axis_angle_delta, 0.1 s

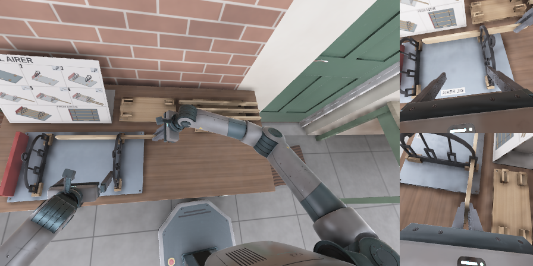R 588 241 903, 3 48 -88, 100 -7 0, 11. L 427 491 961, 50 -3 -87, -7 -100 0, 128. Base. Camera 279 232 1755, 34 -22 -92, -14 -97 18

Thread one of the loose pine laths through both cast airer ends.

right position: 0.1 2.5 0.1; rotation: 0.61 -0.78 -0.15 0.4; gripper: 0.0
left position: 0.0 0.0 0.0
base: 0.0 0.0 0.0
